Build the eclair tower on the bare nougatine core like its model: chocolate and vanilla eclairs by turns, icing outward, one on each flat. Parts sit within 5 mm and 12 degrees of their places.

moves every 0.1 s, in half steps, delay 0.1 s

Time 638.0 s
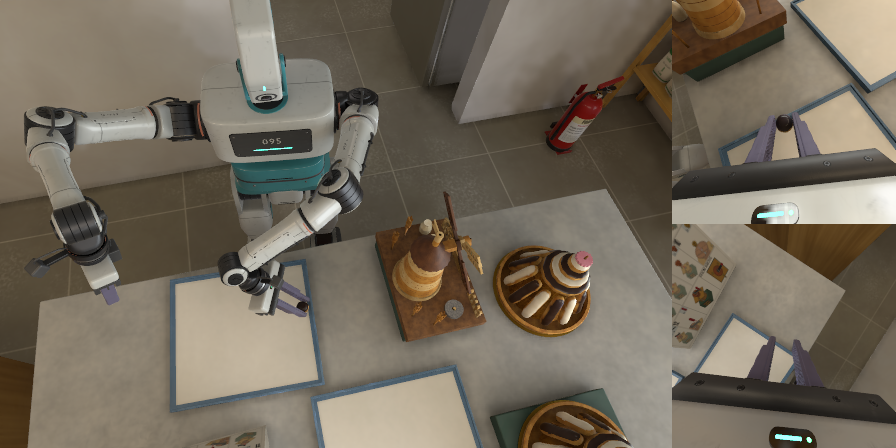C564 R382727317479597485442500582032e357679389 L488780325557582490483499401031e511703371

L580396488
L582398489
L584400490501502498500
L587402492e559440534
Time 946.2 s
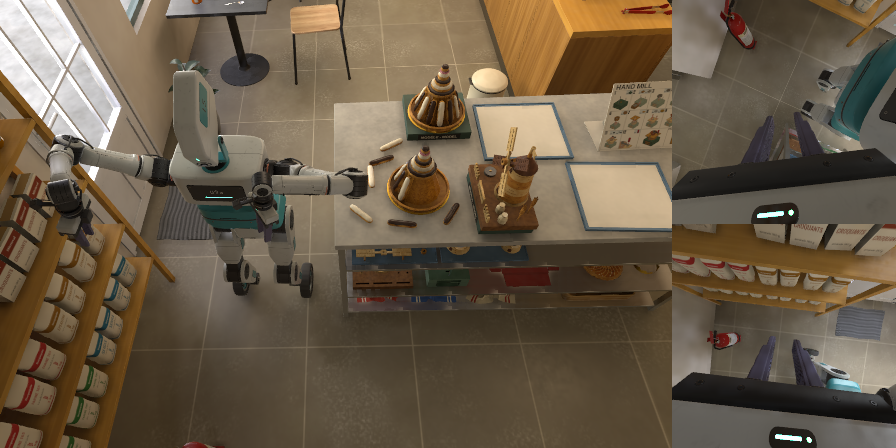C558 R285796418474597500499500600032e268757475 L423827440486599490443500582038e503782463

B546502549
B549502553
B552503557
B555504561
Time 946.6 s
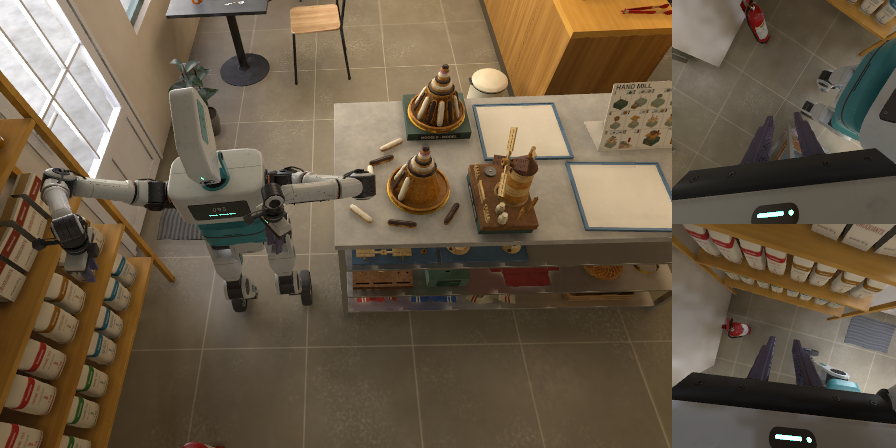C558 R302796384475597496483500599032e276757436 L434827427488599488431500572038e510782462

R503500499 B559504564
B562503567
B564504570
B566504572
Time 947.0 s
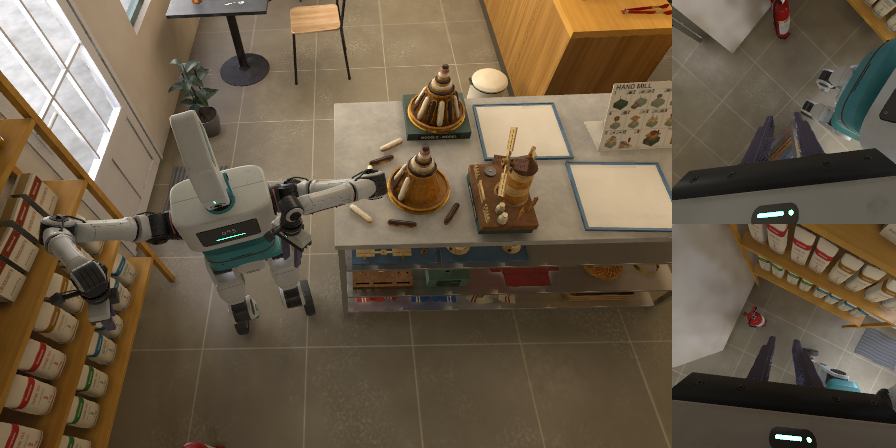C558 R330796345476597491464500593032e296757390 L451827414490599486418500557038e520782463

B568505574
B569505576
L502500501 B571505578
L501500503 B572505579
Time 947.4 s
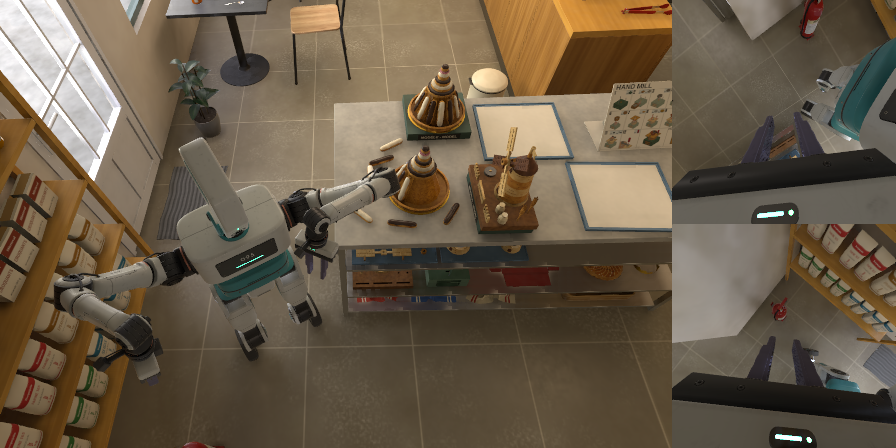C558 R372796308479597486443500582032e329757344 L474827403494599484407500537038e530782466

B573506580
B574506581
B575505581
B575505581
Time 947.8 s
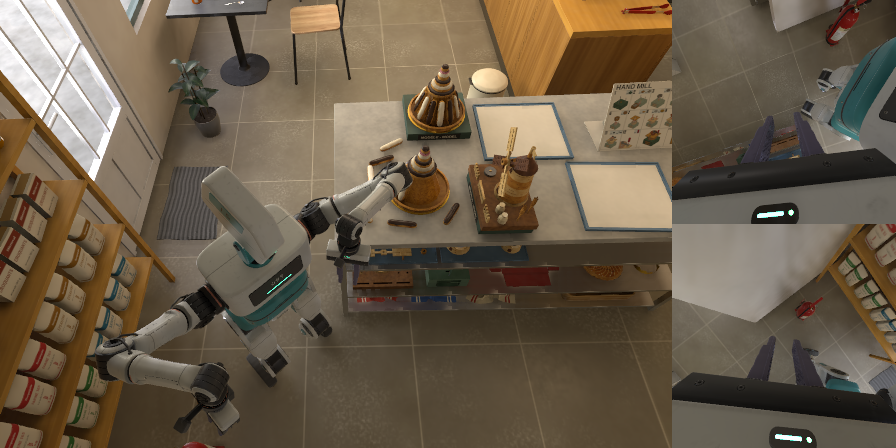C558 R425796280483597481425500566032e374757304 L501827397498599483401500513038e539782472

B574506581
B574506581
B573505581
B572505579
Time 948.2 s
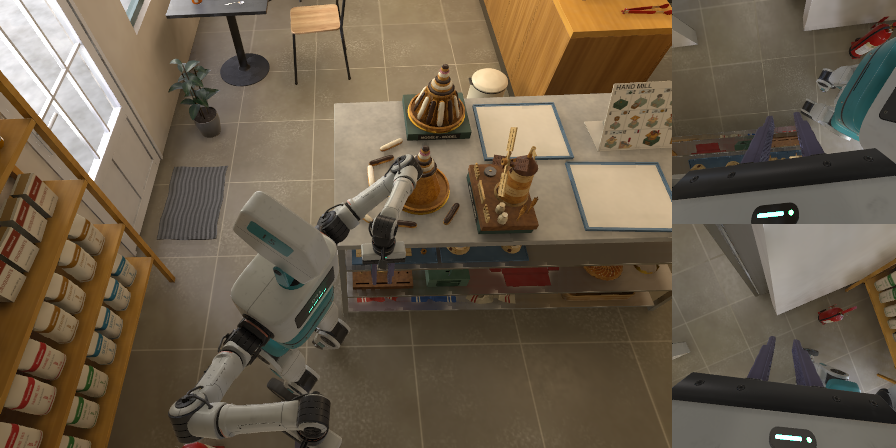C558 R484796266488597477411500546032e429757277 L529827398502599483401500489038e547782480

B571505577
B570505576
B568505574
B566505572
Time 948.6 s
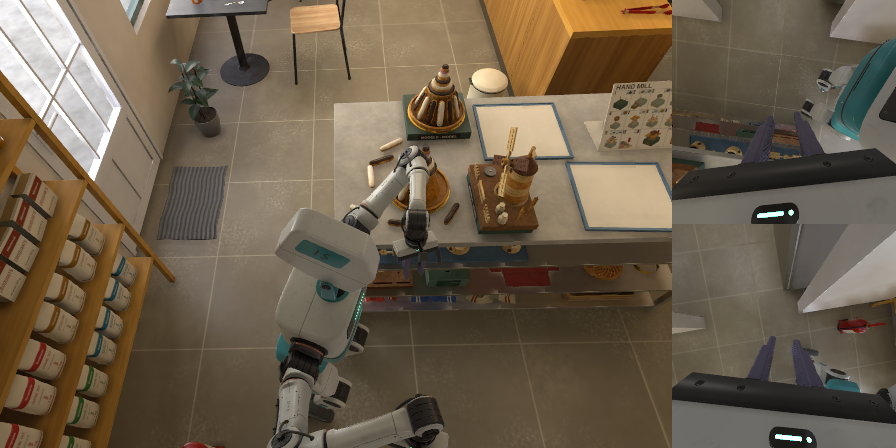C558 R541796267494597475403500524032e485757264 L554827405506599484406500466038e553782490

B563504569
B561503566
B558503563
B555503560
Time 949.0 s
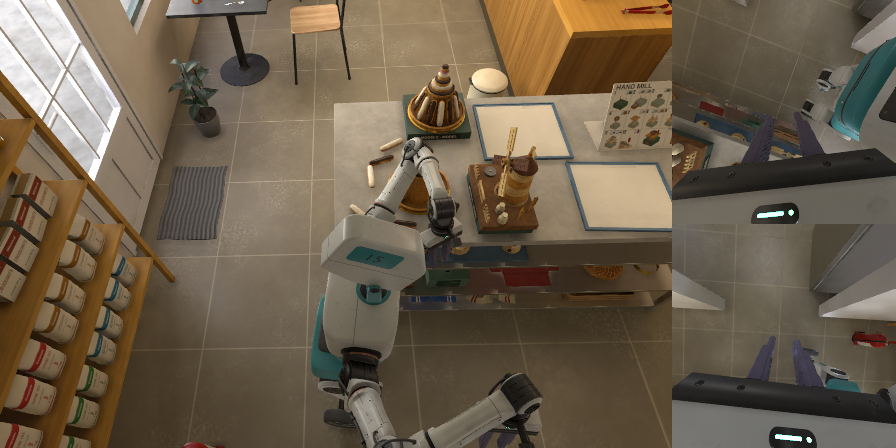C558 R591796278499597474400500503032e535757264 L574827417509599485415500447038e556782498

B552503557
B548503553
B545502549
B541501545
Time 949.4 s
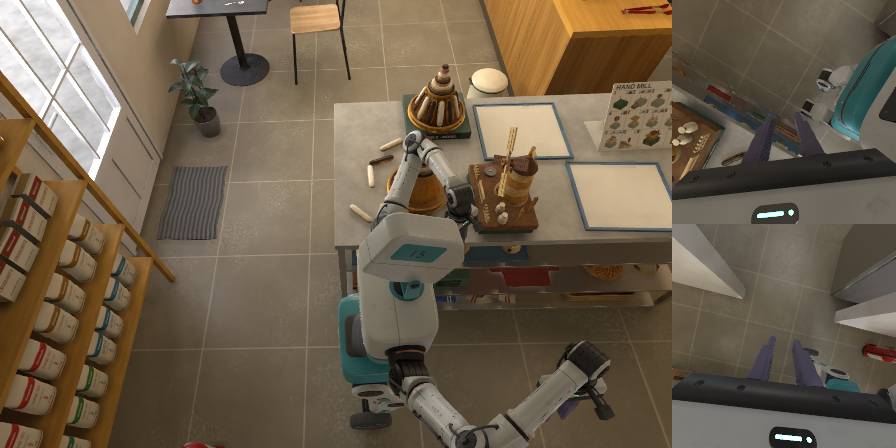C558 R629797295503597474401500486032e574757271 L589827429511599487425500433038e557782506

B537501541
L501500498 B533501536
B529501532
R498500499 B525501527
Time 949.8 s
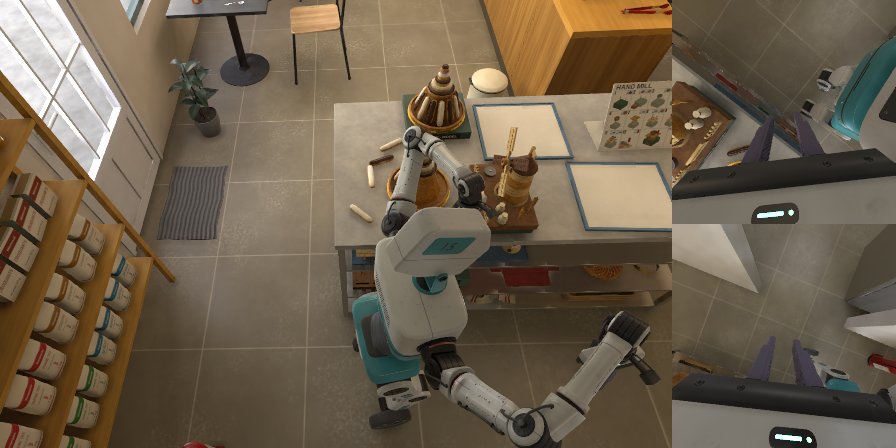C558 R653796311506597475403500474032e601757280 L598827439513599489434500425038e557782511

R497500497 B520501522
B516500517
B512500513
B507500508
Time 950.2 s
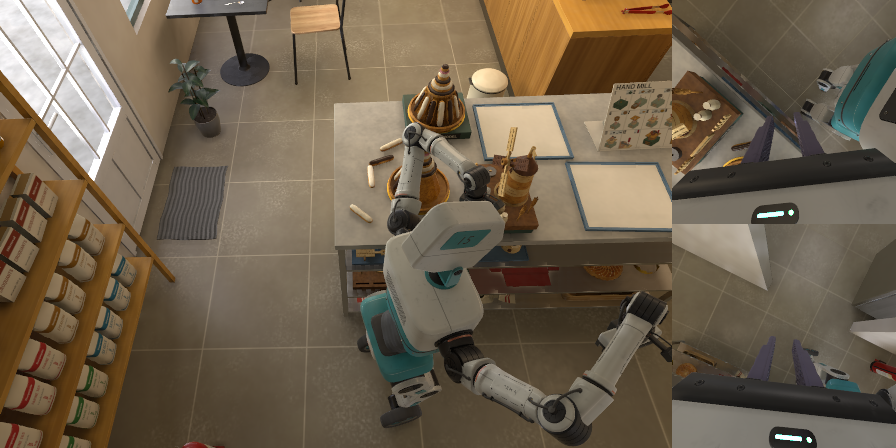C558 R665796320508597475405500468032e613757285 L602827444513599489439500421038e557782514

B503500504
B502500508
B504500521
B508500536
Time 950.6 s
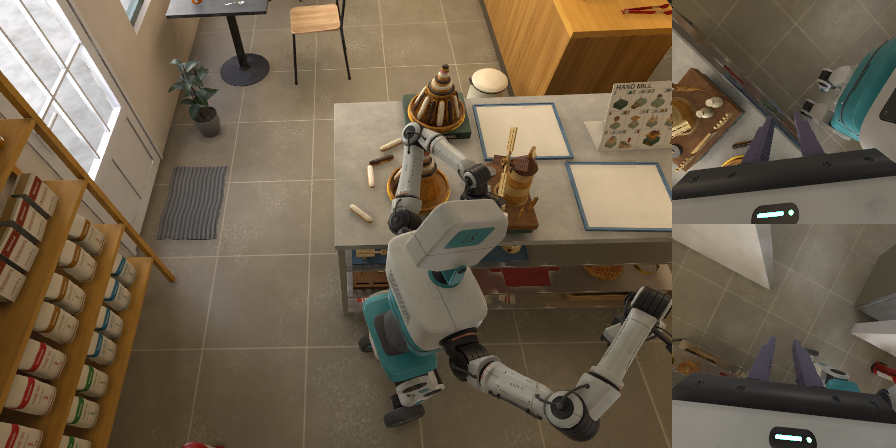C558 R668796323509597476406500466032e618758287 L602827446514599490441500419038e553782514

B512500549
R503500503 B514501559
R501500503 L499500502 B515501566
B516501571
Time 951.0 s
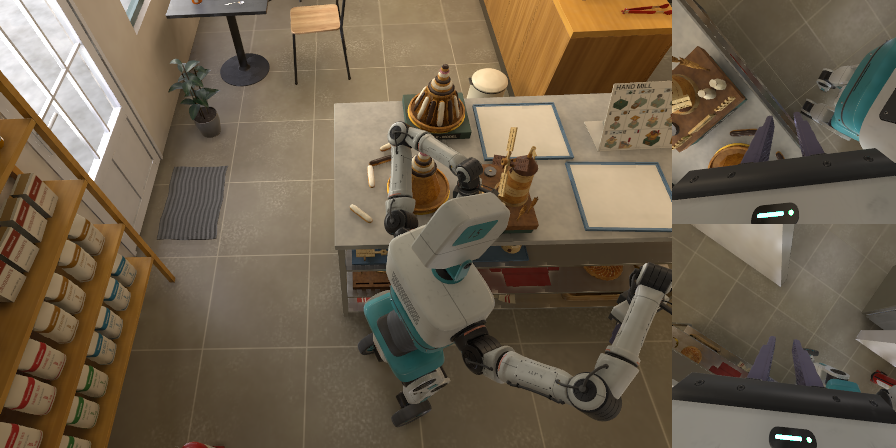C558 R681796345512597477413500451032e638757303 L596827455515599492454500411038e536782515

R499500502 B517501573
B517501572
B516501567
B514501560
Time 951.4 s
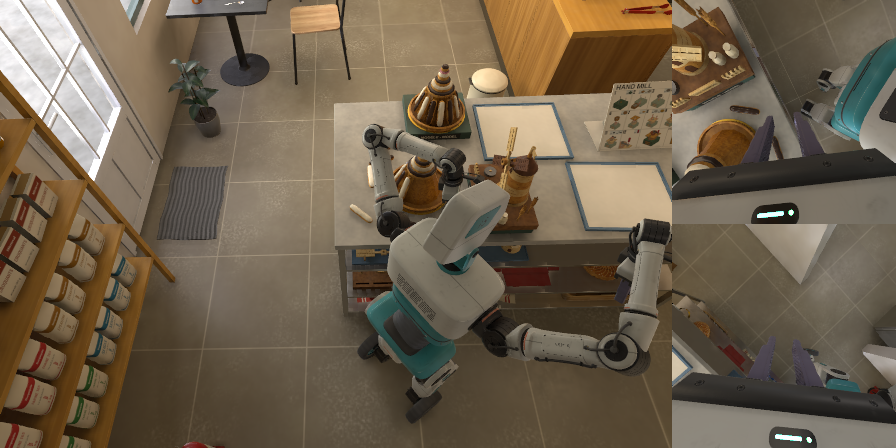C558 R693797378517597480425500434032e660757327 L586827467517599496475500403038e514782512

B511501550
R499500497 B508500538
L501500498 B505500525
R501500496 B503500511
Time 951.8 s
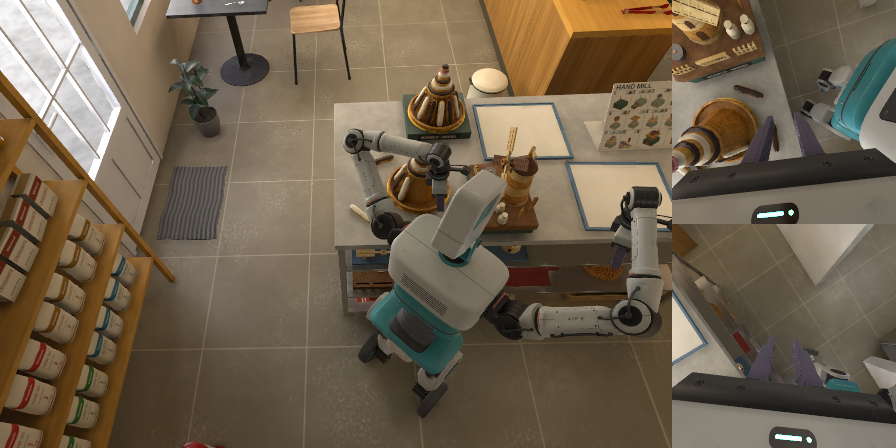C558 R696796399520597483435500424032e670757342 L578827473517599498488500401038e502782508

R501500496
hold
hold
L500500500
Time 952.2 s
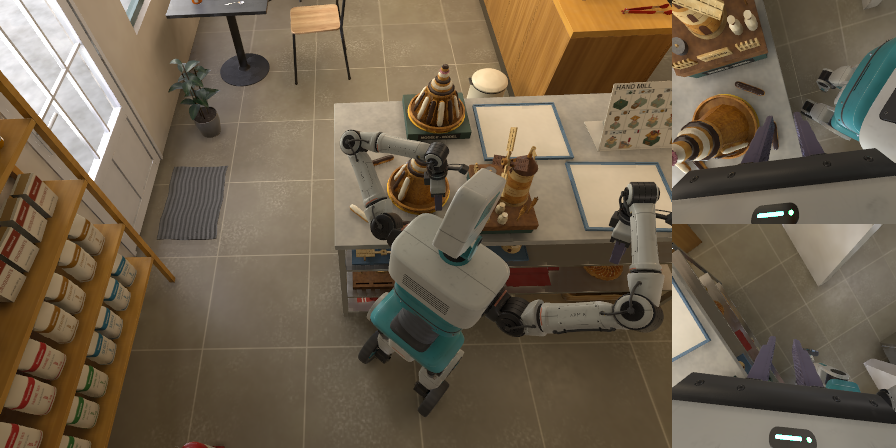C558 R696797400520597483436500423032e670758342 L577827473517599498489500401038e502782508

hold
hold
hold
L509496524500496494500
L521492553498492487500
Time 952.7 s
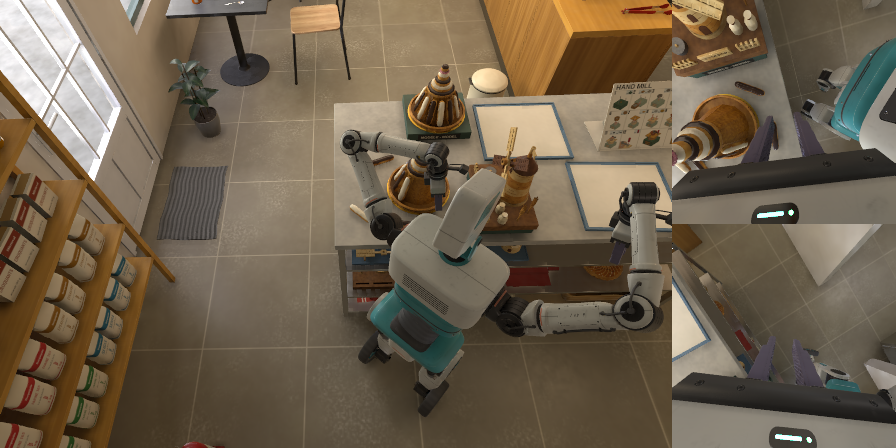C558 R696797400520597484436500423032e670758342 L578827475519598498490500400038e501783508

L527492578495490482500
L533492595494490479500
L535492606495490477500
L536496617497488478500
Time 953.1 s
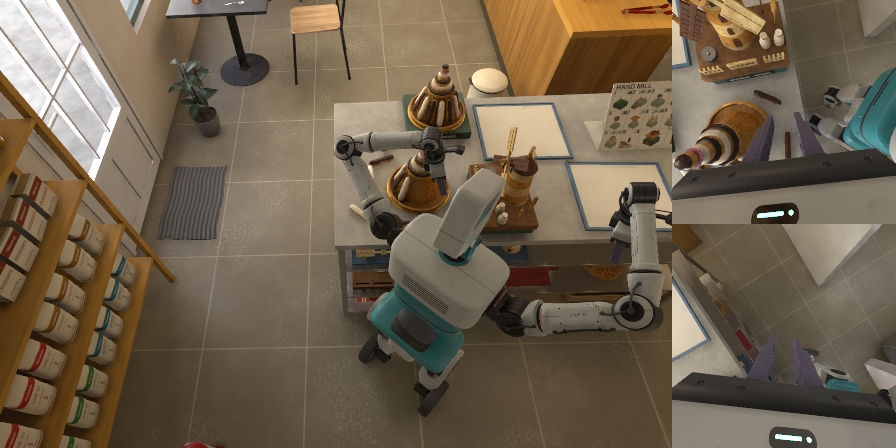C558 R696796400520597484436500423032e670758342 L585825495533594496497496400038e495792509

L532500622497490478500e482522496
L529504620496492480500
L524510621495494484500
L520518620494496486500
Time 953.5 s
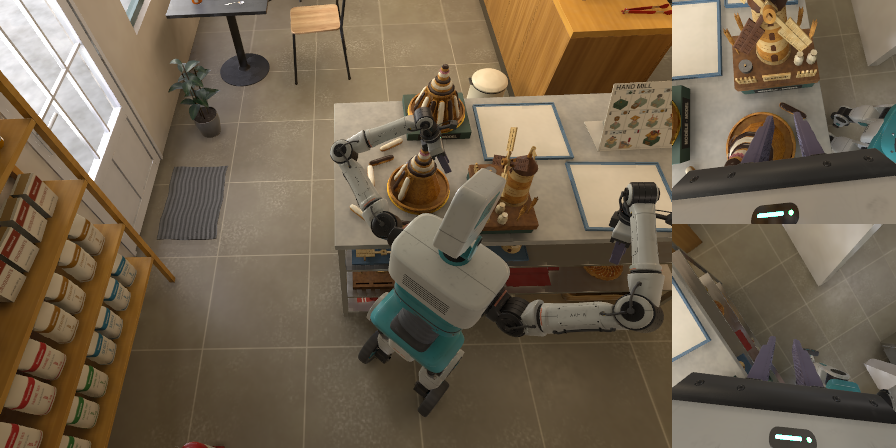C558 R696796400520597484436500423032e670758342 L591826521546588494503491400038e493797509

L514522620494498487500
L508526618494498487500
L501532616495496488500
L492538615497496489500
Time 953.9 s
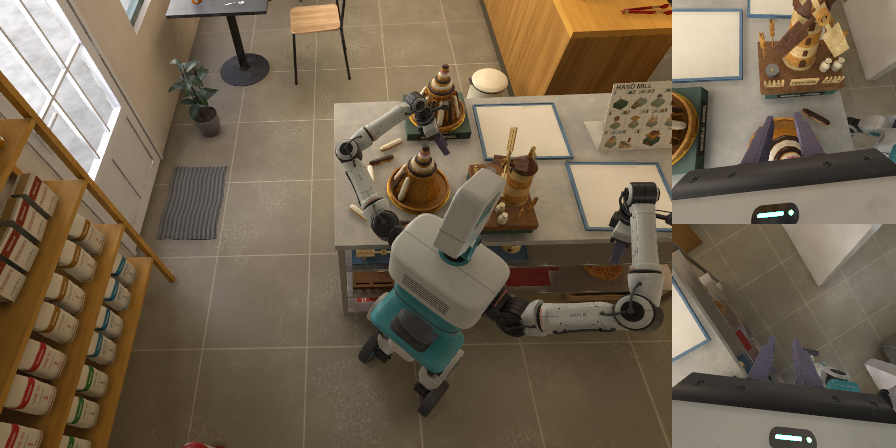C558 R696797400520597484436500423032e670758342 L593832546554583489503485401038e498800512

L481542612497494489500
L472548608500490487500
L461552601502486486500
L450556595505484485500e496520501
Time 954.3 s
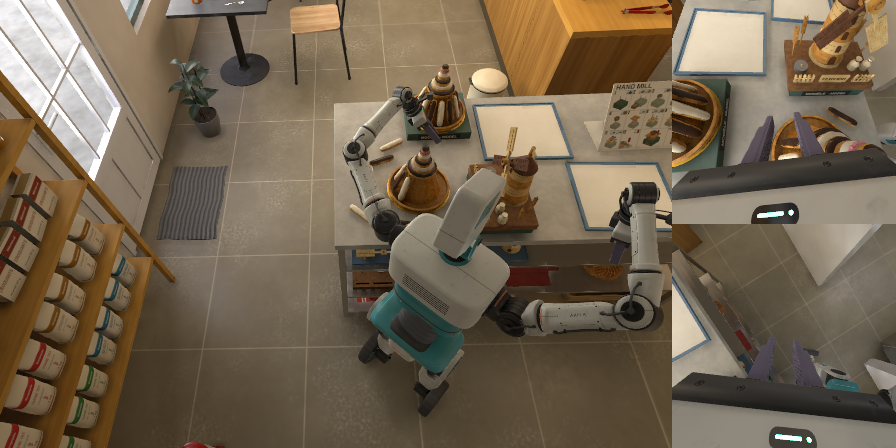C558 R696797400520597484436500423032e670758342 L587842570562578492508483402038e503804514

L440558590509480484500
L429560582512476483500
L424562574514474481500
L419562569516472482500
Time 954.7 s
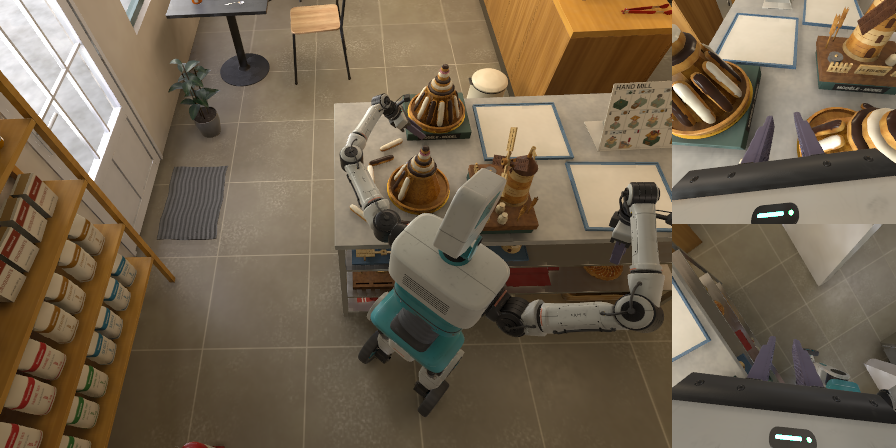C558 R696797400520597484436500423032e670757342 L572856588572569508522489403038e496811512

L417566562516472482500
L419568556518474483500
L428566548517476487500
L441560540516480490500
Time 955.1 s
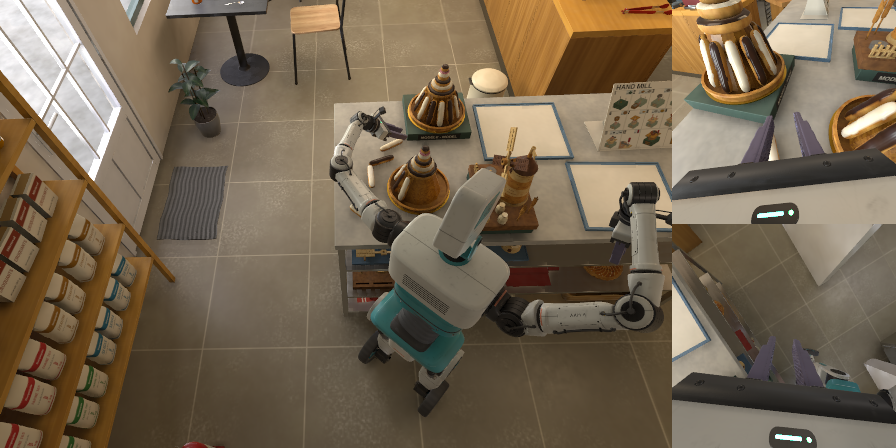C558 R696796400520597484436500423032e670757342 L555870600576557531540496408038e488817507

L462552526511486493500
L481544515505490497500
L494526506503496499500
L499508502
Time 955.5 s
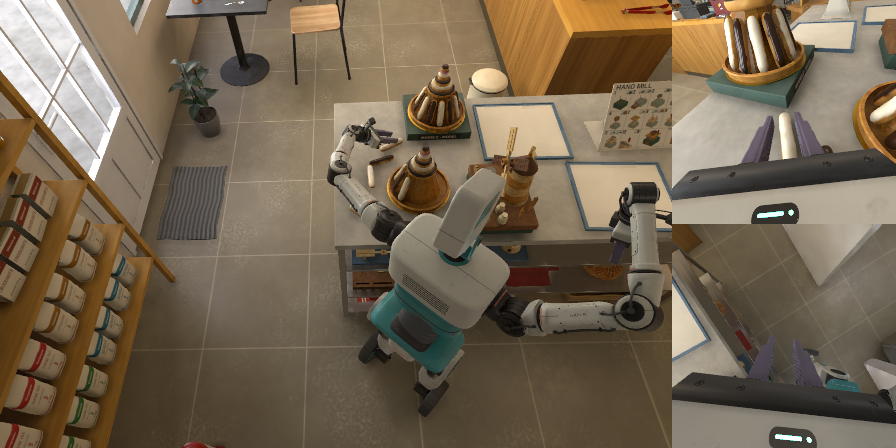C558 R696797400520597483436500423032e670757342 L549879604575553539547500411038e487821507

hold
hold
hold
hold
L506518502500496500500
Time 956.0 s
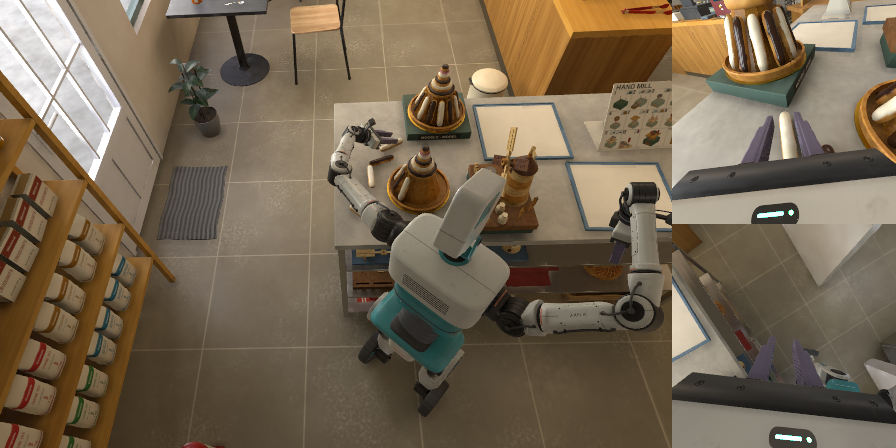C558 R696797400520597483436500423032e670757342 L549879604575553539546500411038e487821507

L510534503500494500500
L510538503
L505530504500498500496
L504520501
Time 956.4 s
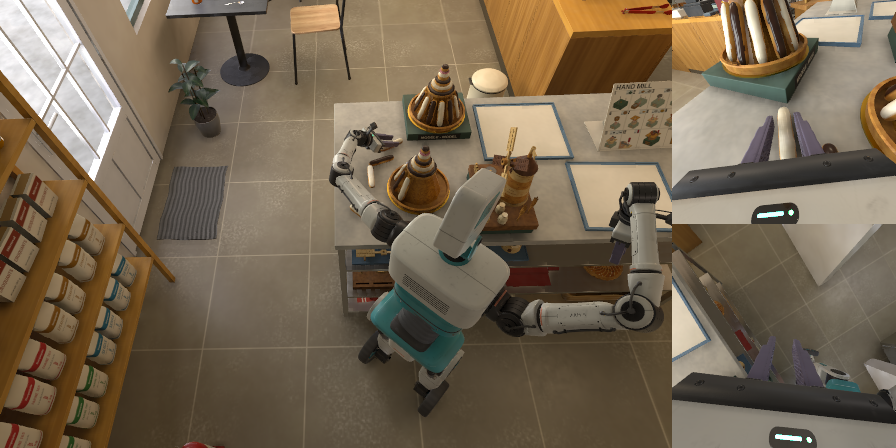C558 R696796400520597483436500423032e670757342 L551886605574553541549500413038e490824508

L502510501
L499504502500500500496
L500504500
L502502501500500500496
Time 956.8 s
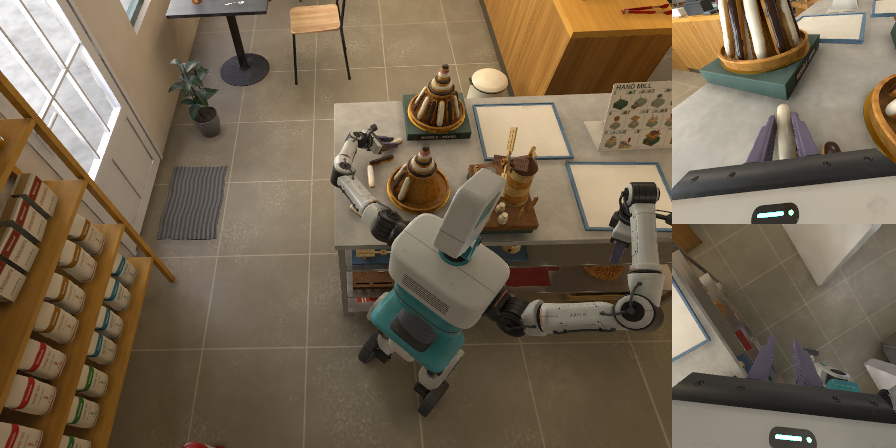C558 R696796400520597483436500423032e670757342 L551888605574553541549500413029e490825508

hold
L500500500500500500496
hold
L500500500500500500496
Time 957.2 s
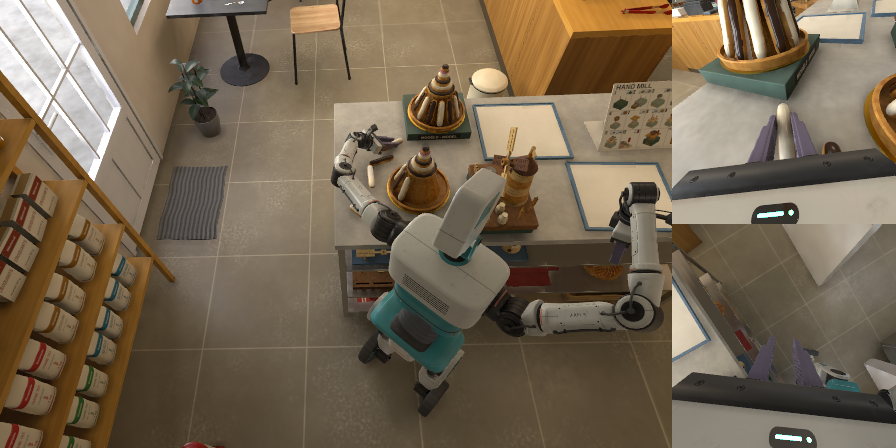C558 R696796400520597483436500423032e670757342 L551888605574553541549500413025e491826508

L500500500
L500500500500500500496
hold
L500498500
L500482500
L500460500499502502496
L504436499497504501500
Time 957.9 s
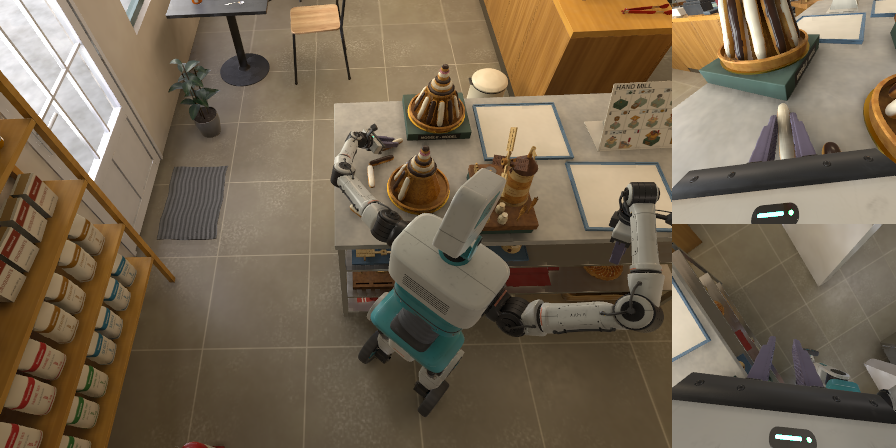C558 R696797401520597483436500423032e670757342 L551886605574553541549500413024e489823508

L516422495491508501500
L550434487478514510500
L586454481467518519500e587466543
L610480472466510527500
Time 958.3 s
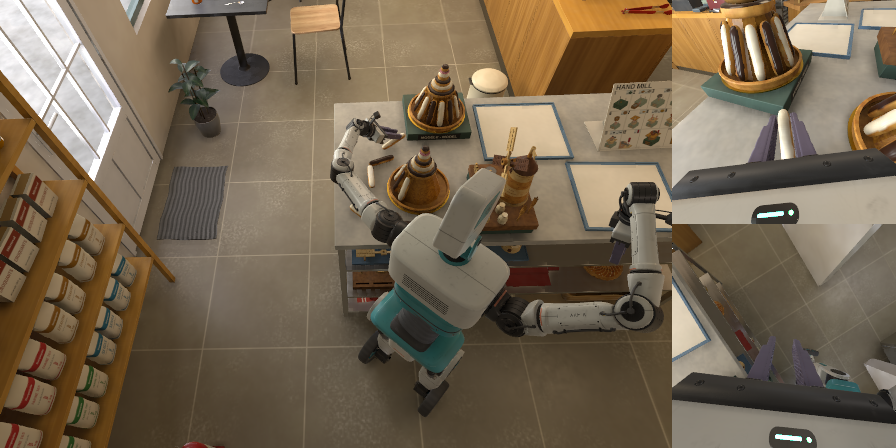C558 R696796400520597483436500423032e670758342 L559871603574561529542492410021e498817513

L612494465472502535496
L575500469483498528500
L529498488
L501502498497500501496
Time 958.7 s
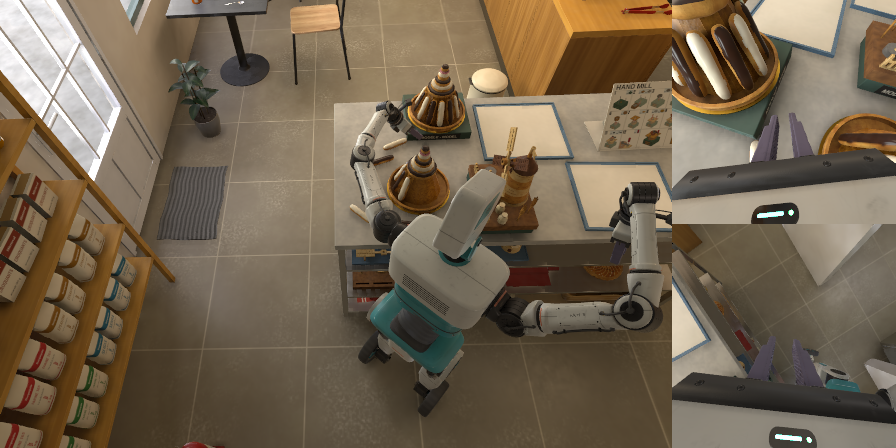C558 R696797400520597483436500423032e670758343 L578870597560579516543485411016e510811517

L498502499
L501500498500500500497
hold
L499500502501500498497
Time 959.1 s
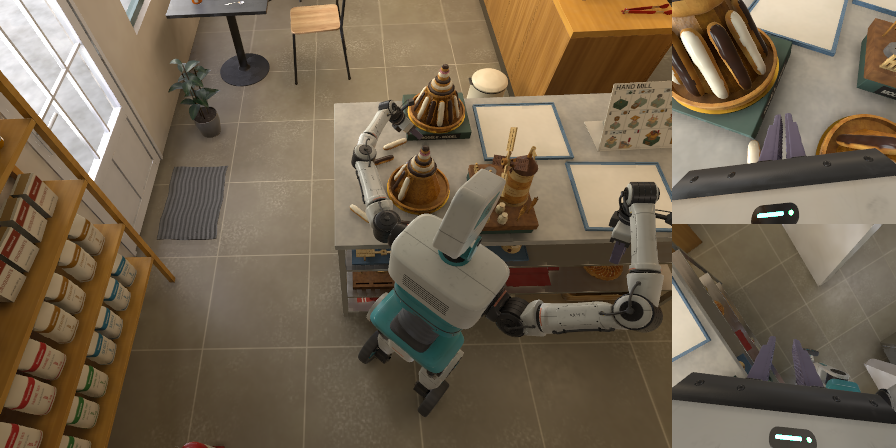C558 R696797400520597483436500423032e670758343 L578870597560579515543485411007e510811517

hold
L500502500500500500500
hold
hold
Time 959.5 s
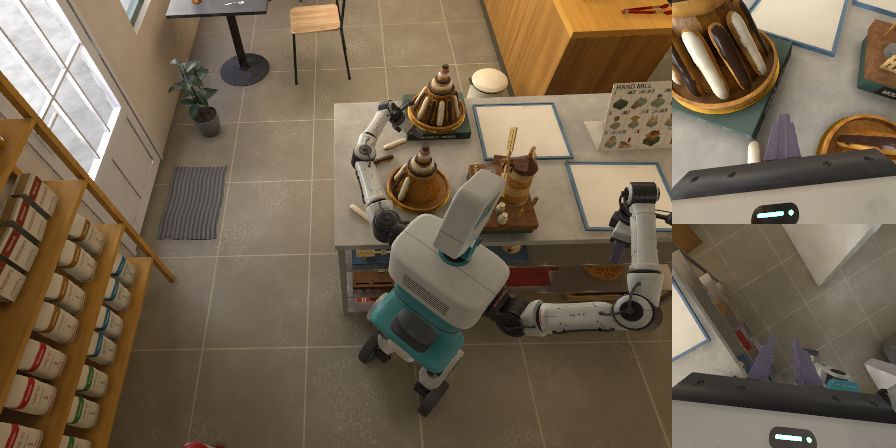C558 R696797400520597483436500423032e670758343 L577870597560578515543484411000e510811517

L480508510506500494537
L458516518513502485500
L435518525520500477500
L422516527526496473500
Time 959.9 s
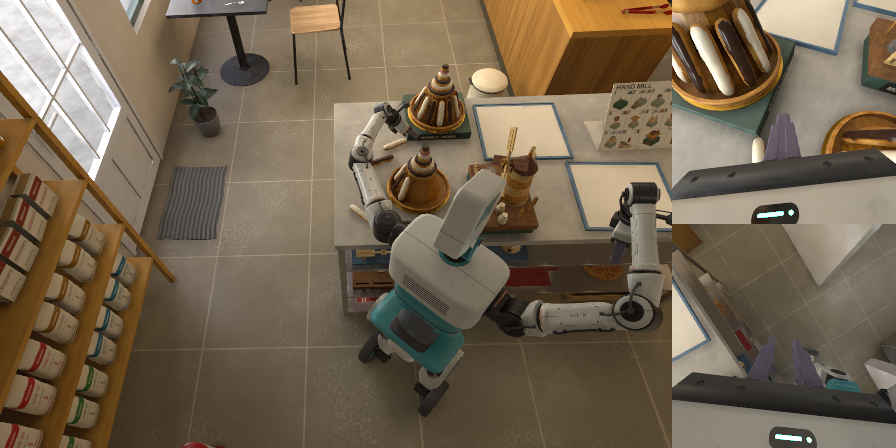C558 R696797400520597483436500423032e670758343 L572872600566573520541487410018e502815515

L415512521529492476500
L422510513528492479500
L449520509521494488500
L479534508510496495500
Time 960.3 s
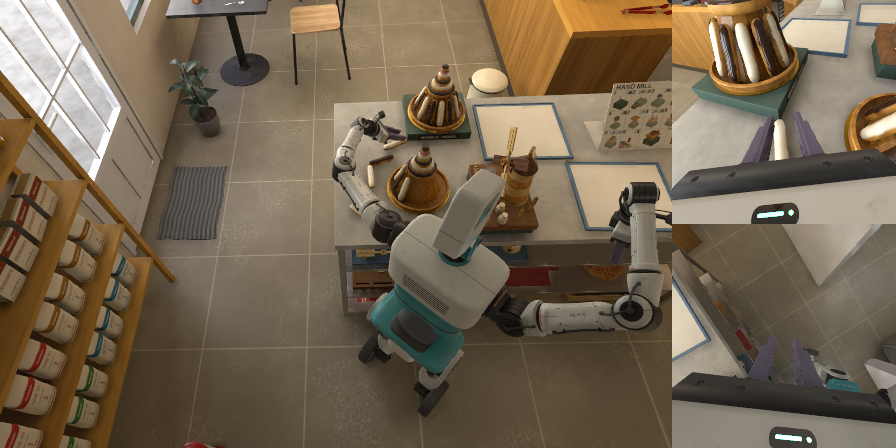C558 R696796400520597484436500423032e670758343 L554875604575555536545498411037e488820508

L496526505
hold
L500500500500500500500
hold
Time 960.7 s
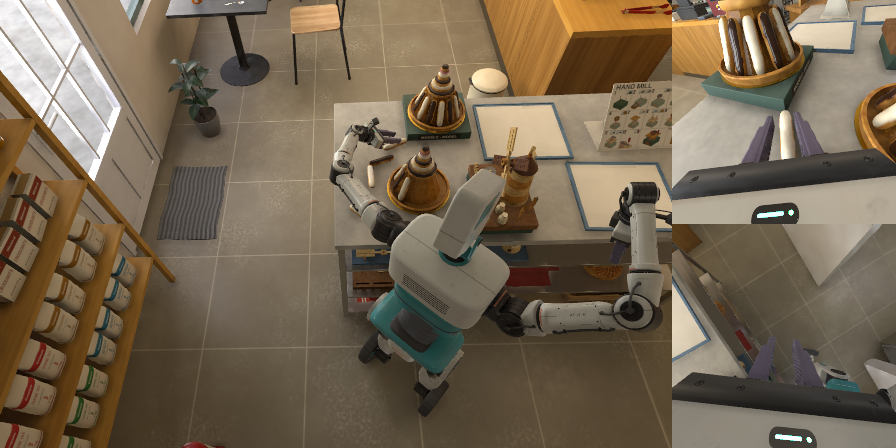C558 R696797400520597483436500423032e670758343 L553879605576553538545500411037e489822508

hold
L508518502500502500500
L513532504500504500500
L513536504500504500500
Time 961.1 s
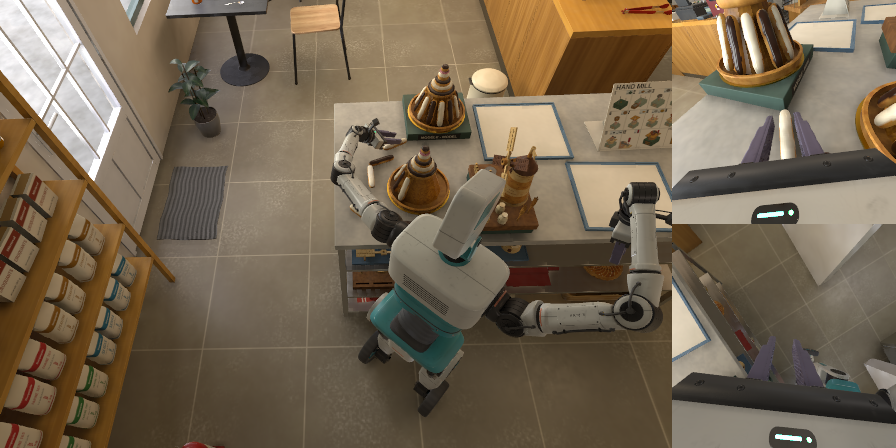C558 R696796400520597483436500423032e670758343 L555883605576553537544500410037e492824509

L507530504500502500496
L503520503
L501512503
L500506500500500500496
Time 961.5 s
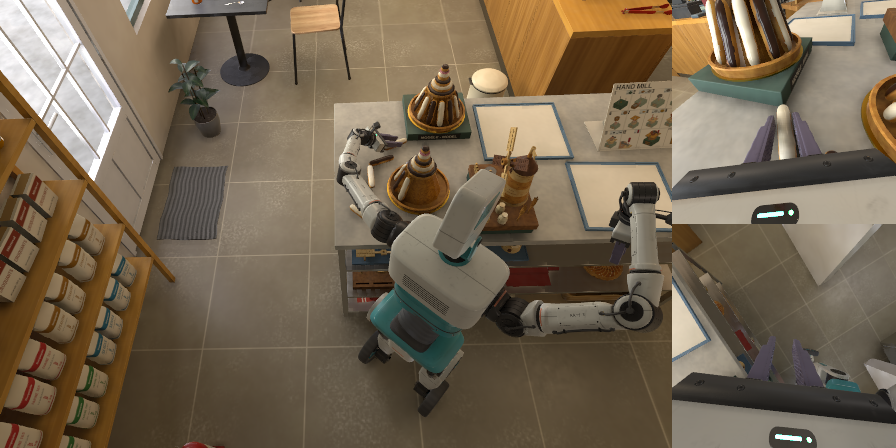C558 R696796400520597483436500423032e670758343 L556888606577553536543500410033e496827511

L500502500
L500500500500500500496
hold
L500500500500500500496
